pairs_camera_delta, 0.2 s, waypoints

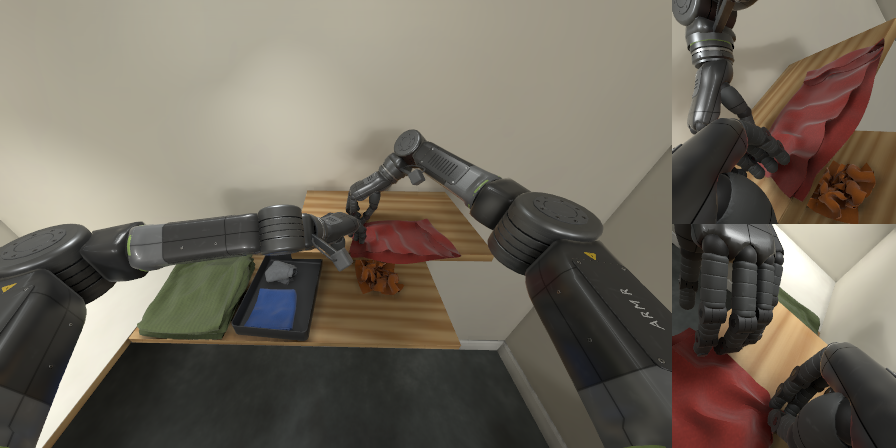R 70 -11 626, -5 81 58, -100 -1 -7, 0, tips 17 44 122, 21 58 126, 4 53 124, -13 50 121, -28 51 109. L 34 62 531, 23 61 76, -61 70 -38, 60, tips 15 -9 124, 21 -84 125, 4 -84 125, -12 -84 122, -27 -87 109. Base. Head 0 35. Camera 707, 0 -81 -58

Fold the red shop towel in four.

R: position x=+0 y=+0 z=+0 thumb thumb_x=+0 thumb_y=+15 thumb_z=-7 index index_x=-1 index_y=-13 index_z=-5 middle middle_x=+0 middle_y=-4 middle_z=-2 ring ring_x=+0 ring_y=+0 ring_z=+0 little little_x=+0 little_y=+0 little_z=+0 | L: position x=-2 y=+4 z=+3 rotation rx=+0.9 ry=-1.0 rz=-2.0 grip=-1 thumb thumb_x=+0 thumb_y=+0 thumb_z=+0 index index_x=+0 index_y=+0 index_z=+0 middle middle_x=+0 middle_y=+0 middle_z=+0 ring ring_x=+0 ring_y=+0 ring_z=+0 little little_x=+0 little_y=+0 little_z=+0 | base forward=+0 left=+0 turn_left=+0.0
